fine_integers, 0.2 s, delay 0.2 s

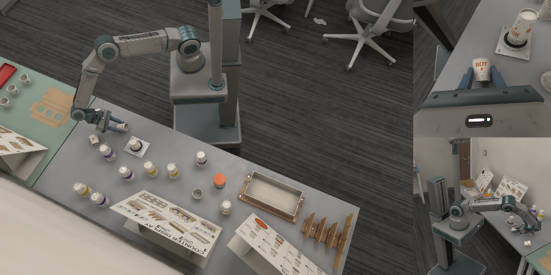R 438 322 25, -75 8 -66, 11 99 0, 40. Base. Camera -50 1038 1443, 2 -41 -91, -100 3 -4
43847,32156,2472,-1237,-22872,-607,4010,0,0,0

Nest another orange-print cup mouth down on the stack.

43931,32163,3978,-1211,-22915,-659,3878,12,0,-3
